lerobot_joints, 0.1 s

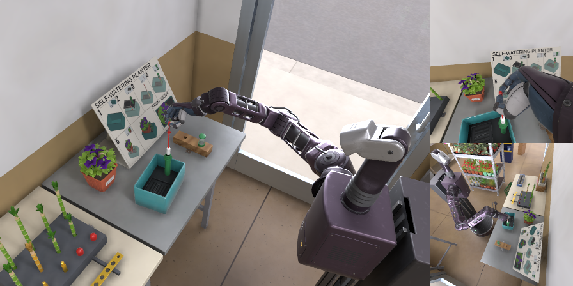R joints 53 58 -34 99 54 -65 79, 603 -285 292, 40 54 -74, 80 -59 -1, 0, tips 14 28 90, 16 45 92, 5 36 59, -8 35 52, -18 33 47. Torso joints 740. Base. Camera 316 554 1084, 10 -71 -69, -96 -24 11
{"j1.pos": 53.0, "j2.pos": 58.5, "j3.pos": -34.0, "j4.pos": 99.3, "j5.pos": 54.0, "j6.pos": -65.0, "j7.pos": 79.3, "grip.pos": 0, "thumb_x.pos": 14.1, "thumb_y.pos": 28.4, "thumb_z.pos": 90.2, "index_x.pos": 15.6, "index_y.pos": 45.4, "index_z.pos": 91.8, "middle_x.pos": 5.4, "middle_y.pos": 36.5, "middle_z.pos": 59.2, "ring_x.pos": -8.0, "ring_y.pos": 34.6, "ring_z.pos": 52.3, "little_x.pos": -18.3, "little_y.pos": 32.8, "little_z.pos": 47.4, "t1.pos": 740.0, "forward.pos": 0.0, "left.pos": 0.0, "turn_left.pos": 0.0}

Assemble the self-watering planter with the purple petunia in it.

{"j1.pos": 51.2, "j2.pos": 58.4, "j3.pos": -34.1, "j4.pos": 99.1, "j5.pos": 53.0, "j6.pos": -63.2, "j7.pos": 79.5, "grip.pos": 0, "thumb_x.pos": 14.3, "thumb_y.pos": 30.4, "thumb_z.pos": 89.6, "index_x.pos": 15.7, "index_y.pos": 44.7, "index_z.pos": 91.2, "middle_x.pos": 5.4, "middle_y.pos": 36.4, "middle_z.pos": 59.1, "ring_x.pos": -8.1, "ring_y.pos": 34.6, "ring_z.pos": 52.2, "little_x.pos": -18.0, "little_y.pos": 32.8, "little_z.pos": 48.1, "t1.pos": 740.0, "forward.pos": 0.1, "left.pos": -0.2, "turn_left.pos": 0.0}
